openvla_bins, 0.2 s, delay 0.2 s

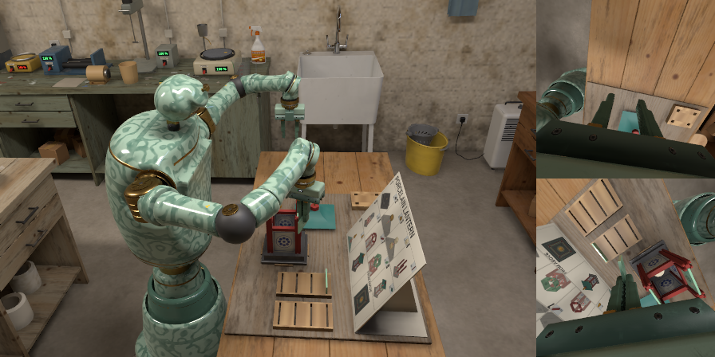R 103 112 1291, 5 85 52, -89 -20 40, 3. L 86 -173 1729, 4 84 54, 100 2 -10, 39. Base. Camera 1839, -4 -85 -53

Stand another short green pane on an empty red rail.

120 113 148 130 169 154 0 128 128 128 128 128 128 90 128 128 128
